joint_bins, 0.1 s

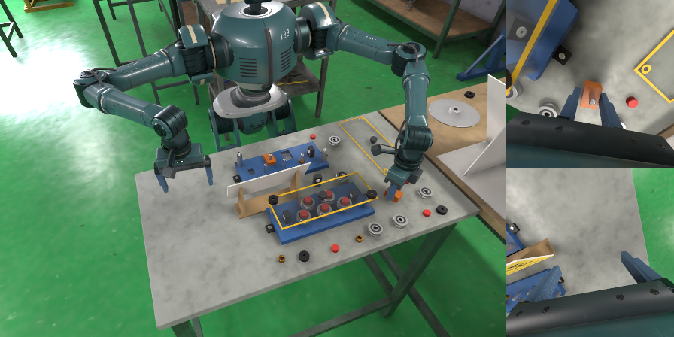R joints 102 70 -96 108 -84 93 -132, 421 -342 993, 0 2 -100, -17 -98 -2, 110. L joints 90 32 -103 67 -85 79 61, 576 232 886, 0 1 -100, -45 89 1, 35. Torso joints 383. Base. Camera 1042 -352 1656, -66 21 -72, 33 94 -3

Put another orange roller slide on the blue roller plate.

128 128 128 128 128 128 128 255 128 128 128 127 128 128 127 54 128 128 128 128
